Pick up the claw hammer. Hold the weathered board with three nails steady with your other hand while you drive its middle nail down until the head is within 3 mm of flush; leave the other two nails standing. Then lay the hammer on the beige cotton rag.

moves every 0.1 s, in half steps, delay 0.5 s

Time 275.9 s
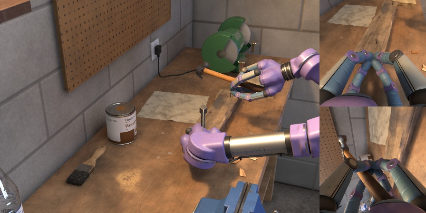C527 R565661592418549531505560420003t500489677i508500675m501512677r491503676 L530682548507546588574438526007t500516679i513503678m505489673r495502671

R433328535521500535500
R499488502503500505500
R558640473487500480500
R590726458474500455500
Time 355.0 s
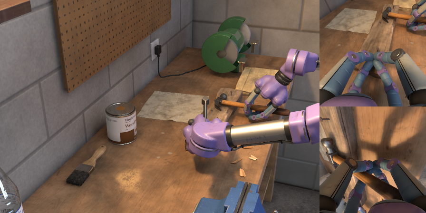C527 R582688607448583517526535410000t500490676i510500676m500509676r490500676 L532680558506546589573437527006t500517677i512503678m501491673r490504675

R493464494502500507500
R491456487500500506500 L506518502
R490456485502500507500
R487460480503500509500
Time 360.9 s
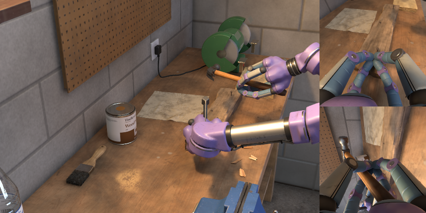C527 R568650594419549532506561421000t500490676i510500676m500509676r490501676 L532680558506546589573437527007t500517677i512503678m501491673r491504674

R524678488472500448500
R498480501502500507500
R478314512530500555500 Lm497495503
R466246517538500563500
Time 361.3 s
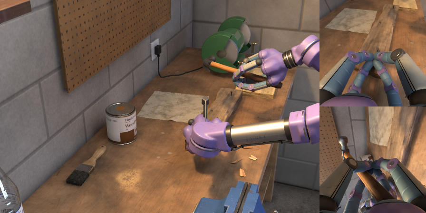C527 R566654595421553530509559419000t500490676i510500676m500509676r490501676 L532680558506546589573437527007t500517677i512503678m501491673r491504674

R456234520534500556500
R478368512515500527500
R516576496494500492500
R537722486478502460500 Lt500499499
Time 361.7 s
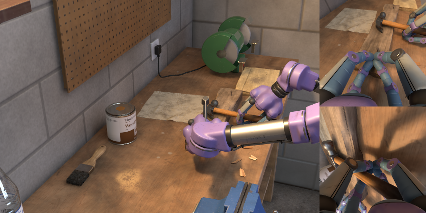C527 R571685593438575521521542412000t500490676i510500676m500509676r490501676 L532680558506546588573437527007t500517677i512503678m501491673r491504674

R537764482466502440500
R530734482463500435500t500518487
R511562497489500480500
R486366511522500540500
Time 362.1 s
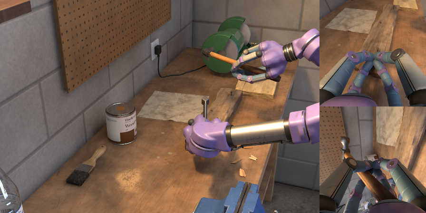C527 R564639596417545532504563422000t500490676i510500676m500509676r490501676 L532680558506546589573437527007t500517677i512503678m501491673r491504674

R468262516535498565500t500519487
R456234520534500560500i471500478m499470477
R466298517524502540500r529498478
R500492500503500505500
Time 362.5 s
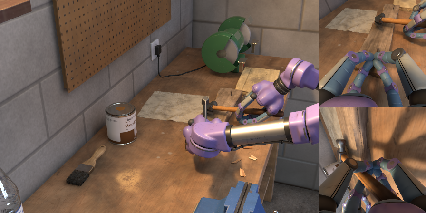C527 R571690592441579520523539411000t500490676i510500676m500509676r490500676 L532680558506546589573437528007t500517677i512503678m501491673r491504674

R531676488483500472500m500470477
R541756483470500447500
R537756482462500432500
R527648487
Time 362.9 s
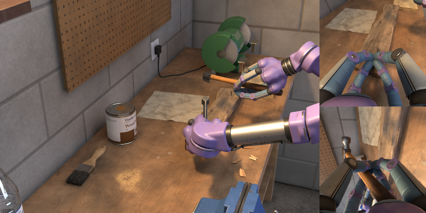C527 R565650595420551531507560420000t500490676i509500676m500509676r490502676 L532680558506546589573437528007t500517677i512503678m501490673r491504674

R512460495507500512500
R503324497528500552500r528500479
R500328500529500550500
R499406504519500528500
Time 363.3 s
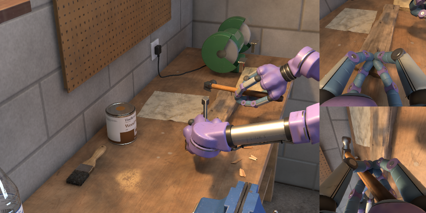C527 R569672594429566526516551415000t500490676i509500676m500509676r490501676 L532680558506546589573437528007t500517677i512503678m501490673r491504674

hold
hold
R500498500501502504500r528498479
hold
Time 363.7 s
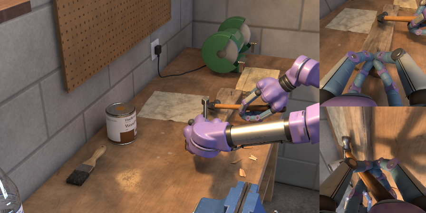C527 R572674592430567525517549415000t500490676i509500676m500509676r490502676 L532680558506546589573437528008t500518677i512503678m501490673r491504674

hold
hold
hold
hold
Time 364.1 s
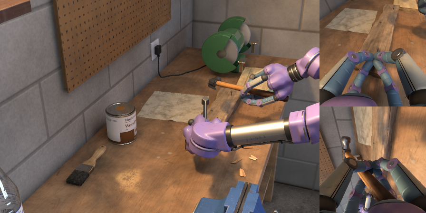C527 R572662592423557530511557419000t500490676i509500676m500509676r490502676 L532680558506546589573437528008t500518677i512503678m501490673r491504674

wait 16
Lm498496502
hold
Rr528497479
hold
hold
hold
hold
hold
hold
hold
hold
Rm499471478
hold
hold
hold
hold
hold
R481442509503502518500
R460386515505502531500
R453358519508504538500i472500479
R462388516505504531500
R493526502494504505500
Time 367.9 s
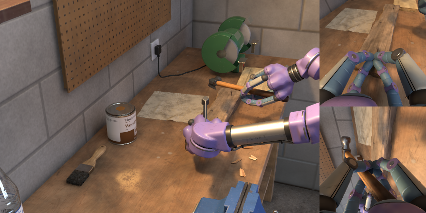C527 R572662592423557530510557418000t500490676i509500676m500509676r490501676 L532680558506546589573437528007t500518677i512503678m501490673r491504674

R524676488482502476500
R539756480469500451500
R537764480457500435500m500470477
R522664488470500454500
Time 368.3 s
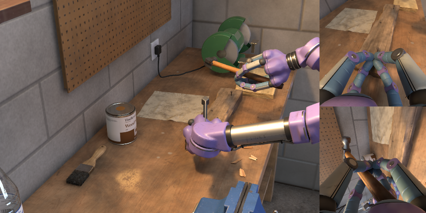C527 R565642595416543533499559420000t500490676i509500676m500509676r490501676 L532680558506546589573437528007t500518677i512503678m501490673r491504674

R496458505509500511500r528498479
R475298513535498556500 L508516500
R463240520540500562500 Lm497496503
R460246524533500551500 L508518500
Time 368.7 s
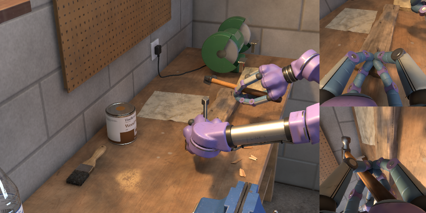C527 R568669593424558528505548413000t500490676i509500676m500509676r490501676 L532680558506546589573437528008t500518677i512503678m502490673r491504674

R486410511513502519500
R521614492492502485500 L508518500
R537740480471500456500m500471478
R537770482458500438500 Lm497496502
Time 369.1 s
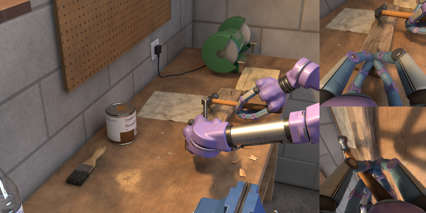C527 R568670592424559527506547412000t500490676i510500676m501509676r490502676 L532680558506546589573437528008t500518677i512503678m502490673r491504674

R527698487466500446500
R502500501500500500500 L508518500r495490503
R480320513531500551500t500518487
R465244519540500562500
